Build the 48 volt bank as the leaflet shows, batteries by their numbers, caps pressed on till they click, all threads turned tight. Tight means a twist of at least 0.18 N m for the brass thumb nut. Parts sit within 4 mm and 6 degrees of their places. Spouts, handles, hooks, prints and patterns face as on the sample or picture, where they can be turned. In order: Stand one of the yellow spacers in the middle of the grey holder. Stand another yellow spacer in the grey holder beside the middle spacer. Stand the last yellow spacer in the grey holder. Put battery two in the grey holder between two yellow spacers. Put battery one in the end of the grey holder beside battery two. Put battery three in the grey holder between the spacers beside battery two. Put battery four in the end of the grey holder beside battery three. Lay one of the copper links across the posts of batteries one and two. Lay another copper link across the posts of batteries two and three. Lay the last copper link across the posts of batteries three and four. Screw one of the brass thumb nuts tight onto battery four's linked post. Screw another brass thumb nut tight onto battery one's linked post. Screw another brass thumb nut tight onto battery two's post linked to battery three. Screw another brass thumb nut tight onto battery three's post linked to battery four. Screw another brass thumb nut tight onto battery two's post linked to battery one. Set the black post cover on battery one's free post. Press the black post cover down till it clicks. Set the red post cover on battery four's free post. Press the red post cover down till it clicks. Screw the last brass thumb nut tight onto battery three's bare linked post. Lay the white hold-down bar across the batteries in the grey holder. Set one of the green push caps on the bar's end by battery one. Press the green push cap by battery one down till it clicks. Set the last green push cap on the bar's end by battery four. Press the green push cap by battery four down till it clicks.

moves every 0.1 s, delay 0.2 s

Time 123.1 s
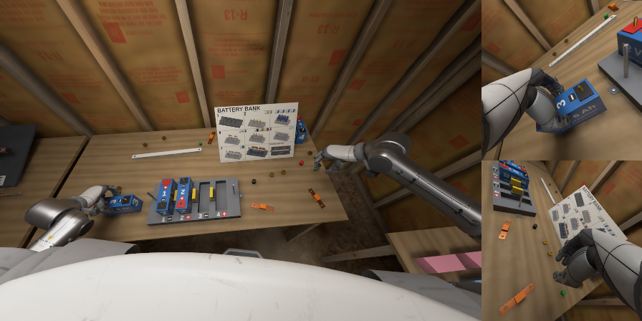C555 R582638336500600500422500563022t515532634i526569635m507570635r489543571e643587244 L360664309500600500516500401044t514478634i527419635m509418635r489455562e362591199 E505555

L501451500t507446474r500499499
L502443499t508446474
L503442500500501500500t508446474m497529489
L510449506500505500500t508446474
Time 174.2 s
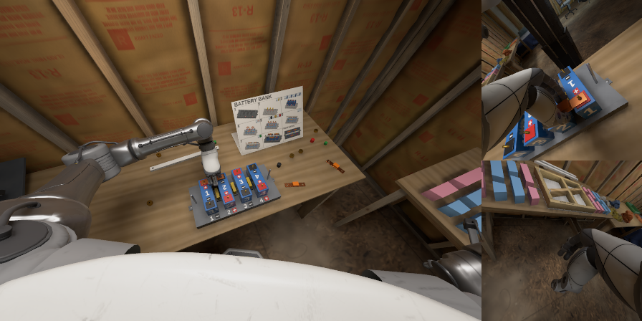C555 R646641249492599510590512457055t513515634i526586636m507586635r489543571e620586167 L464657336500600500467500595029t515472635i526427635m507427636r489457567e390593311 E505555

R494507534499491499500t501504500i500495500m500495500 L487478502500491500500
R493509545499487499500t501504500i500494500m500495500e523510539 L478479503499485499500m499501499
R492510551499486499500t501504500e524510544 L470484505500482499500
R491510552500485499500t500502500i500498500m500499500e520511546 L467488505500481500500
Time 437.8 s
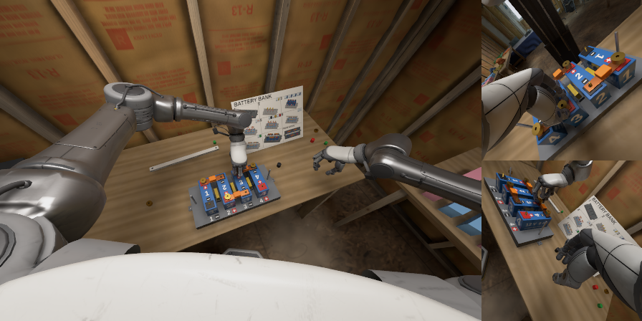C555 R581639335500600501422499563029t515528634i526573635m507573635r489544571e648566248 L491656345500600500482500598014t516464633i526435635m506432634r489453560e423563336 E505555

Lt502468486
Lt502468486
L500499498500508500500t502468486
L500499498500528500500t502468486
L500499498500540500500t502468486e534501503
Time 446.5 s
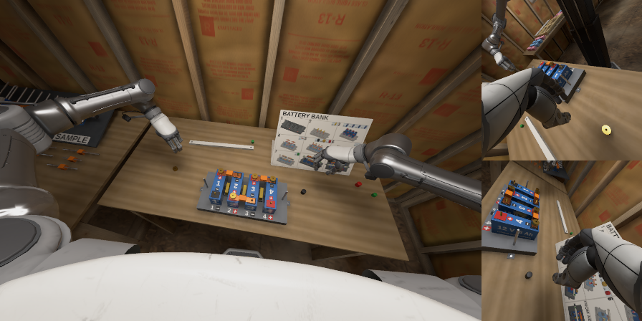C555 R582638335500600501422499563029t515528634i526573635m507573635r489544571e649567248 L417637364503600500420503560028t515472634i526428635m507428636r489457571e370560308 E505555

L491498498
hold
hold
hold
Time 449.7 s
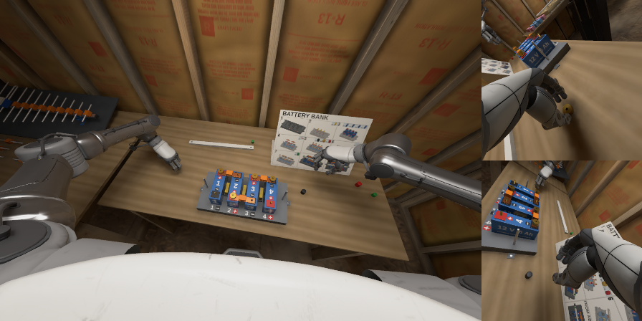C555 R582638335500600501422500563029t515528634i526573635m507573635r489544571e649567249 L406678364500600500414500551034t514474634i526425635m507424636r489457571e378583307 E505555

L500503498
L500500498i500505500m500506500
Lt501496500i500505500m500506500
Li500505500m500506500
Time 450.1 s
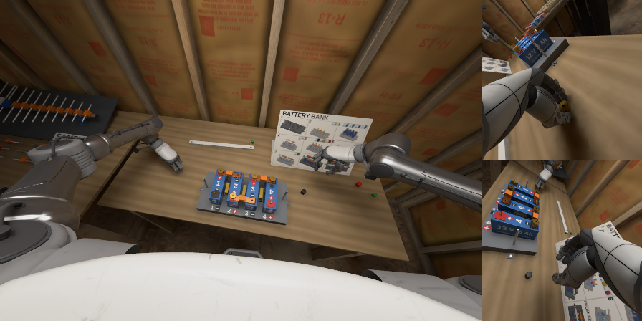C555 R582638335500600501422500563029t515528634i526573635m507573635r489544571e649567248 L406682364500600500414500551024t515469634i526429635m507429636r489457571e380585307 E505555

Lt500501500i500505500m500501499
L500502499i500505500
L500504499t500497500i500501500m499503499
L500503499t501491498i499501499m499506499r500500499
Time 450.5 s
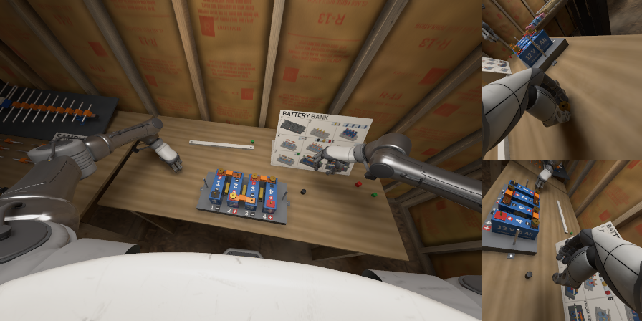C555 R582638335500600501422500563029t515528634i526573635m507573635r489544571e649567248 L406682364500600500414500551021t515470635i526434636m507432636r489457571e380585308 E505555

L500499499t501488498i499501499r500500497
L500492499t501488497i499503499m500506498
L501482498500499499500t501488497i499504499r500500497
L508470497500496499500t501489497m500507497r500500497
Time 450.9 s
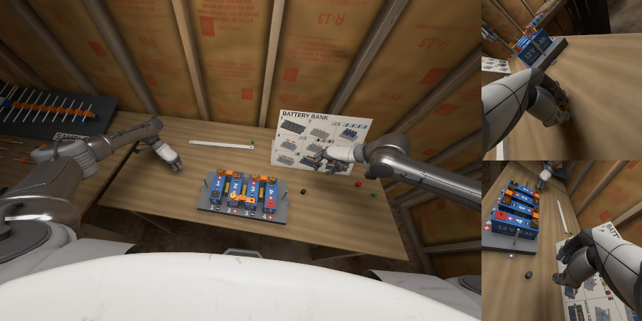C555 R582638335500600501422499563029t515528634i526573635m507573635r489544571e649567249 L406683364500600500414500551018t515469634i526435635m506433636r489457570e380585308 E505555

L518463493500492500500t501489497r500500497e477475490
L530463490500487500500t501488497m500508497r500500497
L540468487500483500500t501488497r500499497
L547475486500481499500t501488497r500499497
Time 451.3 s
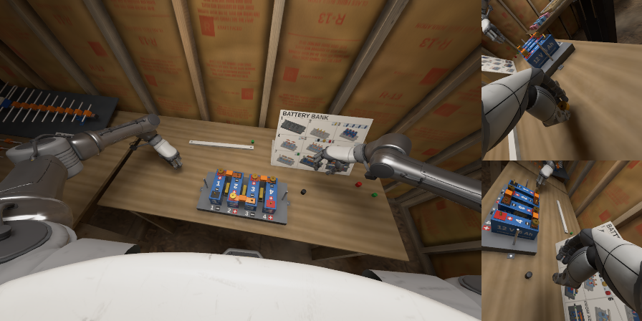C555 R582638335500600500422500563029t515528634i526573635m507573635r489544571e649566248 L410672363500600500411500546018t516468634i525435635m507433636r489457566e373579304 E505555

L550478486500480499500t501488497r500499497
L550480486500480499500t500488497e494489498
L550481486500480499500t500488497r500499498
L550481485501481499500t500488497
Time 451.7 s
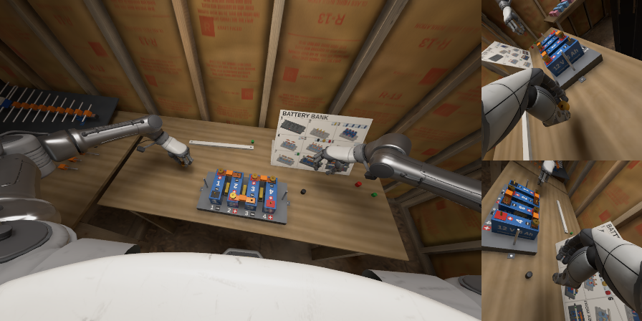C555 R582638335500600500422500563029t515528634i526573635m507573635r489544571e649567249 L431660358499600500402499518018t516468634i525435635m507433636r489455562e365570299 E505555

L551481485501481499500t500488497r500498499
L552480485501481499500t500488497
L552480485500481499500t500488496m499508496
L551481484500481499500t500488496
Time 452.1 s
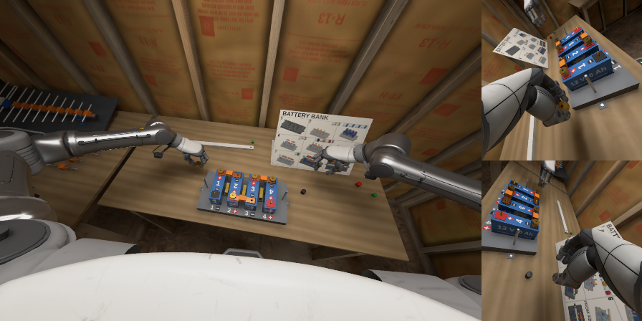C555 R582638335500600500422500563029t515528634i526573635m507573635r489544571e649567249 L451653352499600500400499490018t516468634i525435635m507433636r489454560e365569300 E505555

L551481485501480499500t500488497
L551482485501480499500t500488497
L550484486501481499500t500488497
L547493487501482499500t500488497
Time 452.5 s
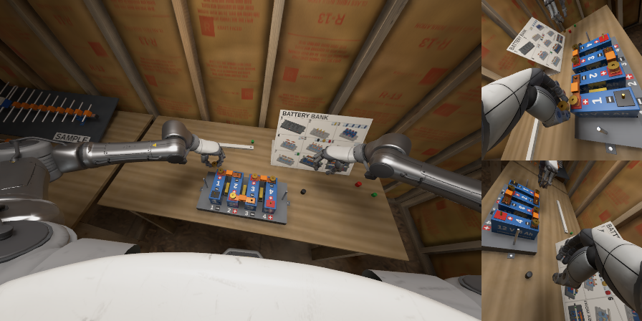C555 R582638335500600500422500563029t515528634i526573635m507573635r489544571e648567249 L470646347499600500406499467018t516468634i525435635m507433635r489453560e369579301 E505555

L541503488501485499500t500488497
L527513491500491500500t500488497
L512518495t500488497
L503517498t499488497
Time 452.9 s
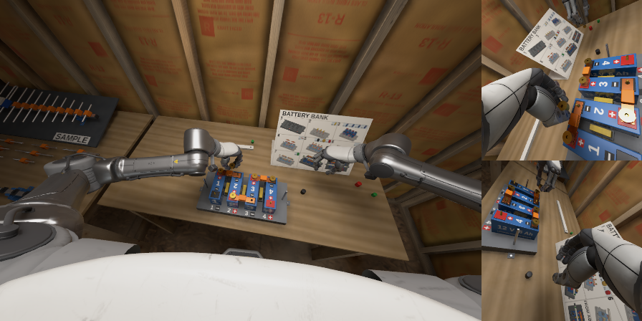C555 R582638335500600500422500563029t515528634i526573635m507573635r489544571e648567249 L491643341500600500418500442018t516468634i525435635m507434635r489453560e386599302 E505555

L499513498t499488497
L498507498t499488497
Lt499488497
Lt499488497
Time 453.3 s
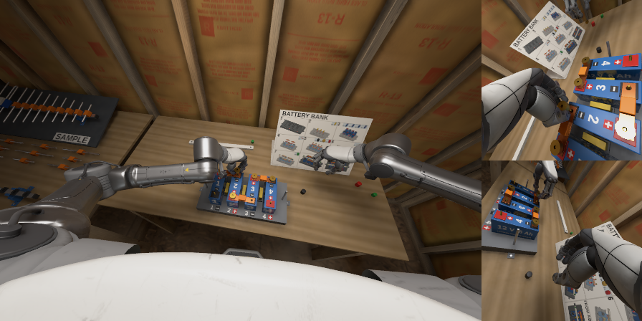C555 R582638335500600501422499563029t515528634i526573635m507573635r489544571e648567249 L493649341500600500419500441018t516468634i525435635m507434635r489453560e388602301 E505555

Lt499488497m500508497
Lt499488497
Lt499488497i500504499
L499499499t499488497
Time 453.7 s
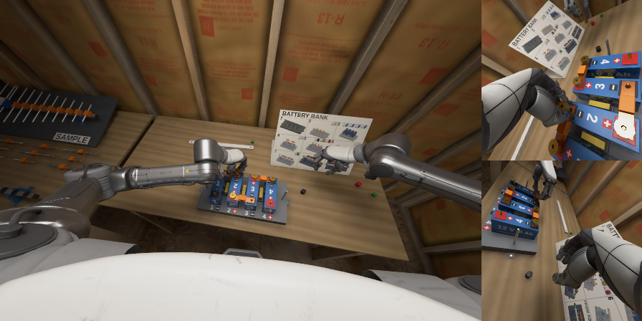C555 R582638335500600501422499563029t515528634i526573635m507573635r489544571e648567249 L493650341500600500419500442018t515468634i525435635m507434635r489453560e387603300 E505555

Lt499488497
Lt499488497
Lt499488497i499503499
Lt499488497
Lt499488497
L499499500t499488497
L498499500t498488497
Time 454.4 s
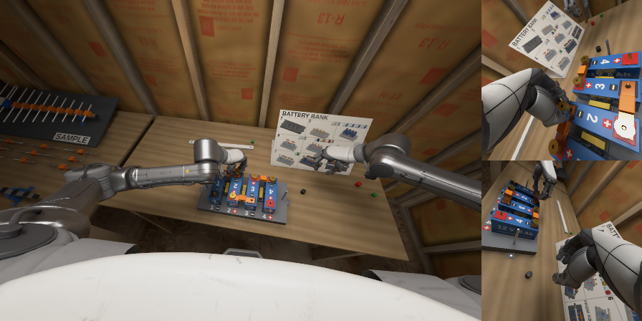C555 R582638335500600501422499563029t515528634i526573635m507573635r489544571e648567249 L493650341500600500419500442018t515468634i526435635m507434636r489453560e387603300 E505555

Lt498488497
Lt498488497
Lt498488497
Lt498488497
L500500499t498488497
L502502499t498488497
L502504498t498488497
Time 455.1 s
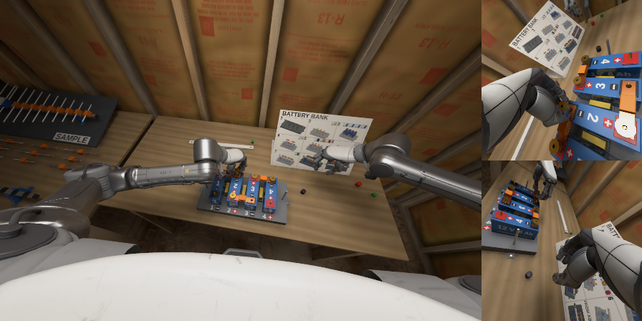C555 R582638335500600501422499563029t515528634i526573635m507573635r489544571e648567249 L492650341500600500419500442018t515468634i525435635m507434636r489453560e387603301 E505555

L500505498t498488497m499509496
L499507499t498488497
L499509499t498488497
L499508499t498488497
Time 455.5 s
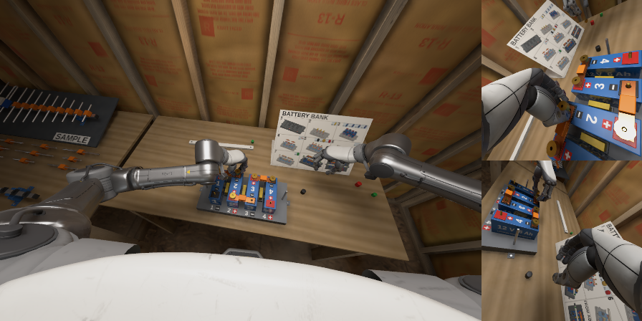C555 R582638335500600501422499563029t515528634i526573635m507573635r489544571e648567249 L493652341500600500419500442018t515468634i525435635m507434635r489453560e388604300 E505555

L499504499t498488497
Lt498489497
Lt498488497
Lt498488497
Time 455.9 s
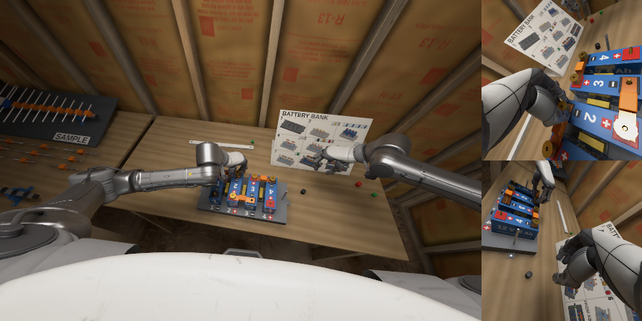C555 R582638335500600501422499563029t515528634i526573635m507573635r489544571e648567249 L493655341500600500419500442017t515468634i525435635m506434635r489453560e389605299 E505555

Lt497488497
Lt497488497
Lt497488497
Lt497488497
Lt497488497
Lt497488497
L499500498500512499500t498483494i499505498m500511495
L499500498500533500500t498482494i499506498
L499500498500548500500t498482494m500512495
L498500498499552500500t497482494
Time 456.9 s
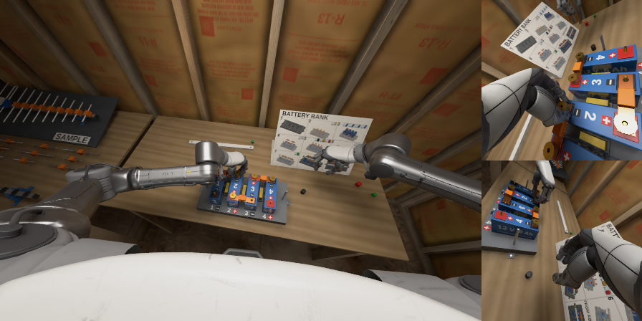C555 R582638335500600501422499563029t515528634i526573635m507573635r489544571e648567249 L493655341500600500412500452017t516467634i525436635m506434635r489453560e388603300 E505555

L498500500499552500500t497482494e521436549
L498500500499551500500t497482494
L498500500499551500500t497483495
L498499500499553500500t497483495
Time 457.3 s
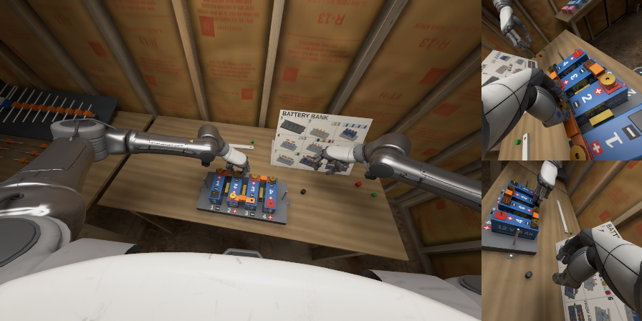C555 R582638335500600501422500563029t515528634i526573635m507573635r489544571e648567249 L493655341499600501403499524016t516467634i525436635m507434635r489453560e390578320 E505555

L499499500499555500500t497483495
L499499500499556500500t497482495
L499499499499556501500t497482495
L499499499500556501500t497482495e554497514
